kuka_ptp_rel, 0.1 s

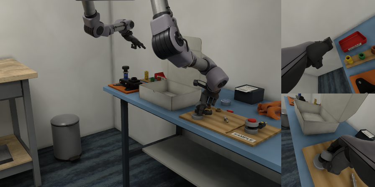R joints -23 27 94 64 -48 -44, 275 -329 852, -13 20 -97, 86 50 -1, 16, tips 16 31 123, 22 64 125, 5 60 123, -12 43 56, -28 40 51. L joints 21 19 73 22 -58 -7, 592 425 1006, 0 0 -100, -100 0 0, 0, tips 55 -91 68, 30 -143 97, 5 -40 64, -20 -145 97, -44 -122 85. Torso joints 677. Base. Camera -855 -1005 1342, 69 66 -30, 69 -73 -1

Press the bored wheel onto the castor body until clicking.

R: PTP_REL {A1 -0.04, A2 -0.12, A3 -0.28, A4 0.17, A5 0.39, A6 -0.56}
R: GRIP(0.9)
